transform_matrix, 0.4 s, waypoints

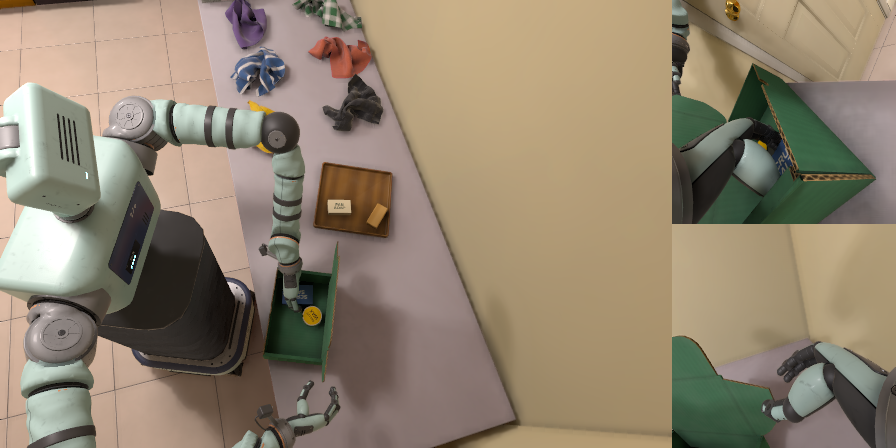R 518 -253 203, 17 85 -50, 98 -19 0, 36, tips 13 15 104, 18 64 105, 3 64 105. L 431 -2 16, 27 3 -96, -11 99 0, 62, tips 11 -2 104, 17 -77 106, 3 -77 105. Base. Camera 456 -299 1180, 5 42 -91, 99 10 10
right matrix: 0.096 0.981 0.170 0.518 0.493 -0.195 0.848 -0.253 0.865 0.002 -0.502 0.203; gripper: 0.036; thumb: 0.013 0.015 0.104; index: 0.018 0.064 0.105; middle: 0.003 0.064 0.105
left matrix: -0.956 -0.106 0.274 0.431 -0.102 0.994 0.031 -0.002 -0.275 0.002 -0.961 0.016; gripper: 0.062; thumb: 0.011 -0.002 0.104; index: 0.017 -0.077 0.106; middle: 0.003 -0.077 0.105
base: 0.000 0.000 0.000

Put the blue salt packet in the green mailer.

right matrix: 0.096 0.981 0.170 0.518 0.494 -0.195 0.847 -0.253 0.864 0.002 -0.503 0.203; gripper: 0.037; middle: 0.003 0.065 0.105
left matrix: -0.956 -0.107 0.272 0.431 -0.101 0.994 0.035 -0.002 -0.274 0.006 -0.962 0.031; gripper: 0.071; thumb: 0.013 0.002 0.104; index: 0.018 -0.084 0.105; middle: 0.004 -0.079 0.105
